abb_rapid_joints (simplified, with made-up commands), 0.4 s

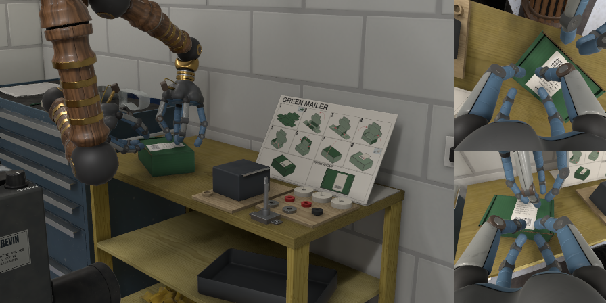R joints 63 9 -124 111 127 97 32, 540 -8 110, 79 -36 -50, -62 -47 -63, 30, tips 0 -25 178, 25 0 179, 0 25 179, -25 0 179. L joints -57 82 113 71 -88 -85 -53, 638 -82 106, -32 -10 -94, -76 63 19, 69, tips 0 27 179, 27 0 179, 2 -61 187, -46 -6 183. Torso joints 500. Base. Camera -746 -1324 573, 77 58 -27, 60 -80 0
T_ROB_R: MoveAbsJ [62.6,9.3,-124.3,111.5,126.9,97.1,32.0], v10, fine, tool0;
T_ROB_R: g_MoveTo 30.3;
T_ROB_R: Set_thumb [0.0,-24.8,178.4];
T_ROB_R: Set_index [24.8,-0.2,179.0];
T_ROB_R: Set_middle [-0.1,25.1,178.8];
T_ROB_R: Set_ring [-24.8,0.0,178.9];
T_ROB_L: MoveAbsJ [-57.5,81.7,112.5,70.7,-88.3,-85.3,-53.2], v10, fine, tool0;
T_ROB_L: g_MoveTo 68.8;
T_ROB_L: Set_thumb [0.0,27.4,178.6];
T_ROB_L: Set_index [26.6,-0.2,178.5];
T_ROB_L: Set_middle [2.1,-61.0,186.6];
T_ROB_L: Set_ring [-45.6,-6.0,183.1];
Set_torso [499.9];
Set_base [0.0,0.0,0.0];

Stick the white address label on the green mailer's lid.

T_ROB_R: MoveAbsJ [62.2,14.9,-133.6,117.1,128.7,104.4,33.9], v150, fine, tool0;
T_ROB_R: g_MoveTo 30.8;
T_ROB_R: Set_thumb [0.0,-24.3,178.4];
T_ROB_R: Set_index [24.1,-0.2,178.5];
T_ROB_R: Set_middle [0.0,25.0,178.8];
T_ROB_R: Set_ring [-25.1,-0.5,178.6];
T_ROB_L: MoveAbsJ [-60.5,81.2,111.3,74.4,-87.5,-82.6,-62.3], v40, fine, tool0;
T_ROB_L: g_MoveTo 36.1;
T_ROB_L: Set_thumb [0.0,27.0,178.6];
T_ROB_L: Set_index [26.4,-0.2,178.6];
T_ROB_L: Set_middle [0.0,-28.3,179.2];
T_ROB_L: Set_ring [-53.4,-4.0,185.5];
